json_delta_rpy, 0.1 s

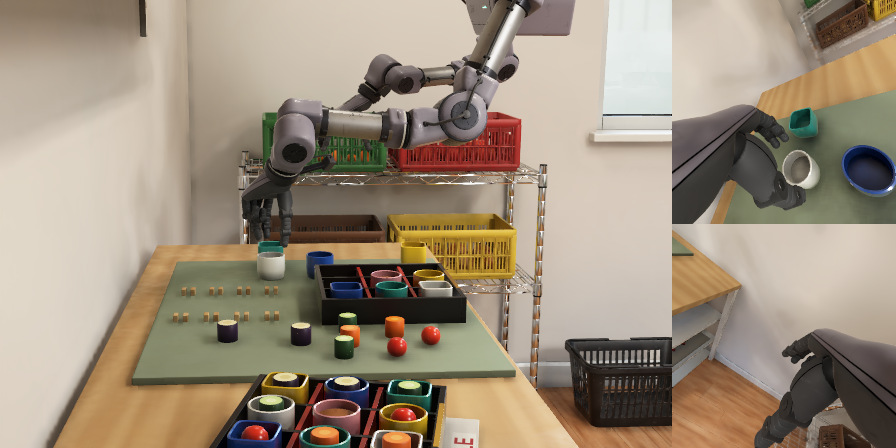R 341 -380 190, 0 0 -100, 100 0 0, 96, tips 15 -12 123, 26 105 124, 5 106 125, -16 106 122, -40 102 103. L 533 289 97, 0 -1 -100, -50 86 -1, 65, tips 15 -7 124, 24 -87 126, 5 -87 126, -11 -40 66, -27 -37 59. Base. Camera 535 2062 478, -7 -98 -20, -100 7 0

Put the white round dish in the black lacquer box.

{"left": {"position": {"x": 0.6, "y": -0.9, "z": -5.0}, "rotation": {"roll": 0.1, "pitch": 0.1, "yaw": 0.0}}}
